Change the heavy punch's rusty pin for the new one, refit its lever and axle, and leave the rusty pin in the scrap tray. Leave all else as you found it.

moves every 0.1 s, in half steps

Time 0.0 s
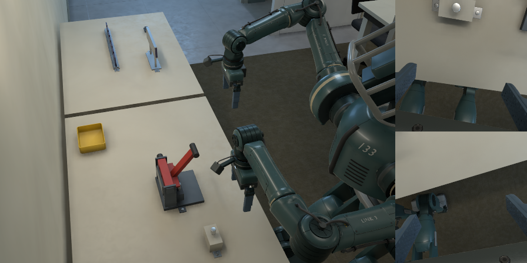C541 R529715538500600499479501598110e595648573 L532729441500600501480499598110e561683372

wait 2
L501500498 B500499500
L503500497 B501498501
L503500497 B501497501
L502500494 B501496501
L504500493 B501496501
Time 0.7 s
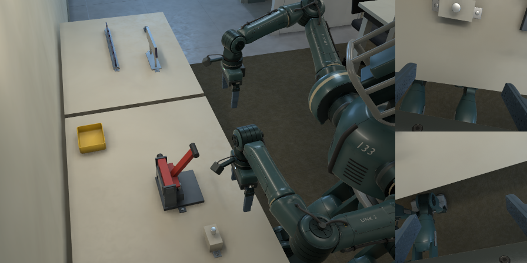C541 R528715539500600499479501598110e595648574 L532729441500600501479499598110e561684372

L505500491 B501495502
L505500491500502500500 B502494502
L506500490 B502493502
L506500490 B502492502
L509500487 B502491503
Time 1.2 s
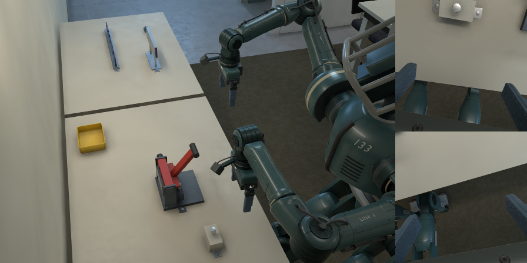C541 R526715542500600499479501598110e592648577 L532729441500600501479499598110e561684372

L509500487500502500500 B503490503
L507500485 B503490503
L509500484 B503489503
L510500482 B503488503
L513500482500502500500 B503487504
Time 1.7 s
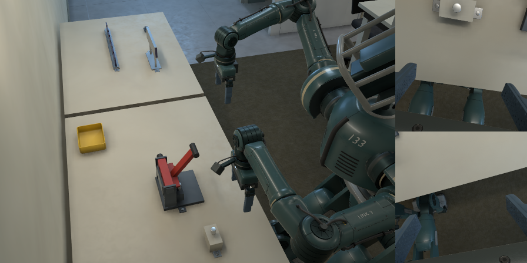C541 R522715546500600499477501597110e588648582 L532729441500600501479499598110e561684372

L511500481 B504487504
L511500481 B504487504
L513502479498502499500 B504486504
L514500478 B504485504
L513500479500502500500 B504485505
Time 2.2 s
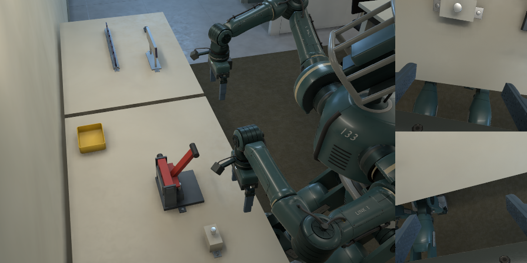C541 R517715551500600499476501597110e583648588 L532729441500600500479500598110e562684372

L513500479 B504485505
L512500476500502500500 B504484505
L515500476 B504484504
L515500476500502500500 B505483505
L515500476 B505483505
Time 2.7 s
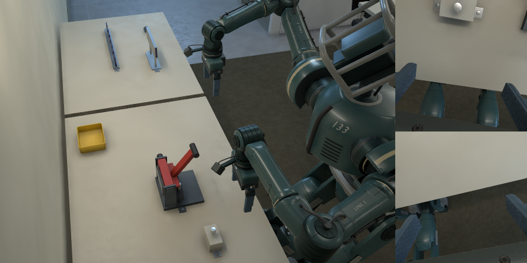C541 R512715556500600499474501597110e576648595 L532729441500600500479500598110e564685373

L514500475500502500500 B505483505
L514500475 B504484505
L515500476500502500500 B504483505
L515500476501502498500 B505483505
L515500476500502497500 B505483505
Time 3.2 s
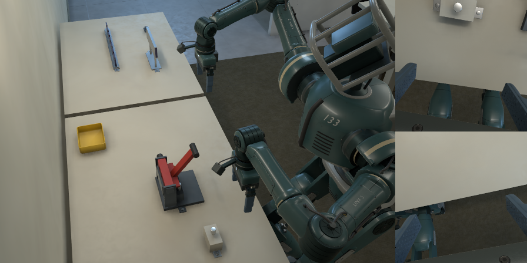C541 R506715562500600499473501596110e569648602 L532729441500600501479499598110e567686374

L514500475498502499500 B505483505
L515500473 B504483505
L515500476500502500500 B504483505
L515500476 B505483505
L515500476500502500500 B505484505
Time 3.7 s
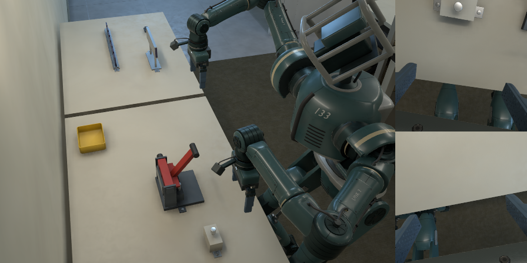C541 R499715568500600499471501596110e562648609 L532729441500600501479499598110e570686376

L512500476500502500500 B504484505
L514500478 B504484505
L513500479500502500500 B504485505
L511500478 B504486504
L514500478500502500500 B504486504
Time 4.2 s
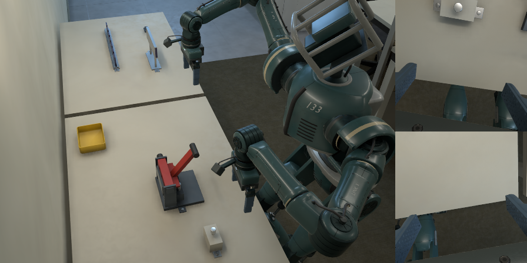C541 R493715573500600499469501595110e556648615 L532729440500600501479499598110e574687378

L514500481 B504486504
L510500482498502499500 B504486504
L510500482 B504487504
L510500482500502500500 B503488504
L510500482 B503489503
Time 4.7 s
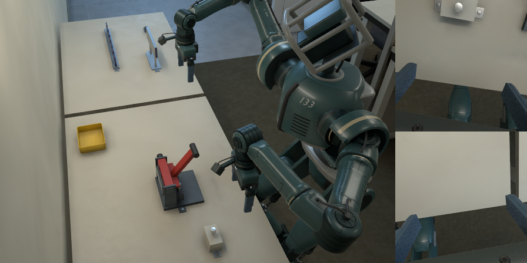C541 R488715578500600499468501595110e550648620 L532729440501600500479500598110e577688381

L510500485 B503489503
L509500487 B503490503
L508500488500502500500 B502491503
L508500488 B502492502
L508500488 B502493502
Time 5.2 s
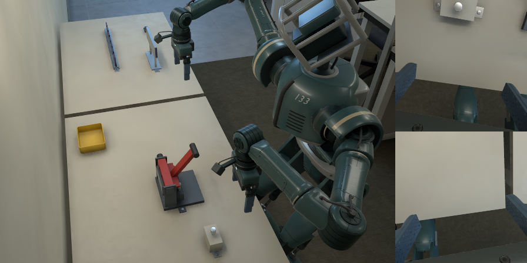C541 R485715581500600499467501594110e546648624 L532729440500600501479499598110e580688383

L505500488 B502493502
L505500491 B502494502
L505500494 B501495502
L502500494500502500500 B501496501
L502500494 B501497501
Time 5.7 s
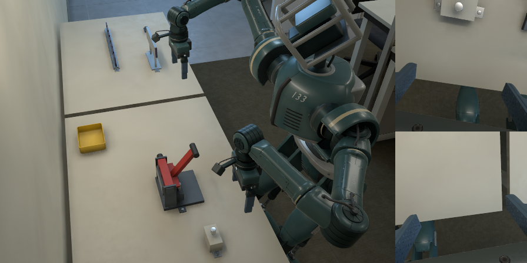C541 R482715583500600499466501594110e544648627 L532729440500600501479499598110e581688385

B501498501
hold
L501500498
hold
hold
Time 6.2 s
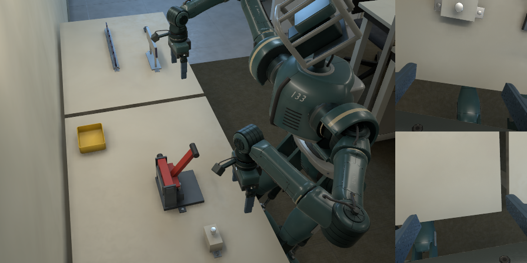C541 R482715583500600499466501594110e543648627 L532729440500600501479499598110e582688385

hold
R502510513494508495460 L482494511500500500460
R505520528486518488460 L462488523500498500460
R508532546479528482460 L437480536500496500460
R511538557473534476460 L424476542500496500460
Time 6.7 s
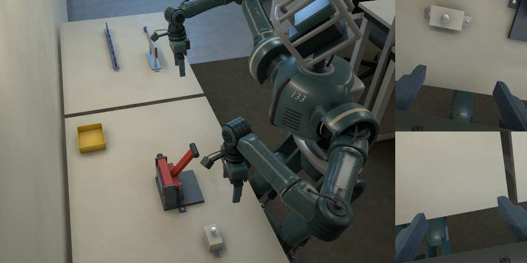C541 R483720590509599487481514597086e544654631 L523726445500600501478499597083e573687388

R512544566468540473460 L416474549499496502463
R511548570467544471462 L413474552499496502500e415476559
R510548574465546470500 L412476553e425460562
R510546574465546470500 L413484555500496500500e432460566
R508546570465548470500 L419498557499496502500
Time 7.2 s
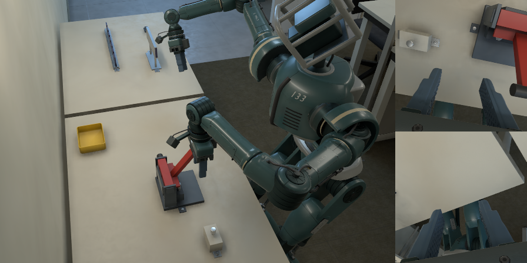C541 R486731607521587454523541588046e548665637 L502721458501600500475500597050e552680404

R504540556468548470500 L430512556
R496526502480544472500 L449520543500498503500
R487512441491540474500 L467520529
R481496396503532479500e499508502 L484512515
R480486380509524484500 L495506506500500500500
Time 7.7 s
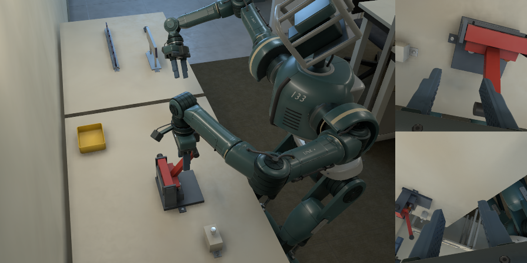C541 R484737603518573434564542564044e546671638 L490725468500600500473500596050e542680415

R479482374512520486500
R478482375512520486500
R480484388510518488500
R484488402509514489500
R485488408508514491500e452642488
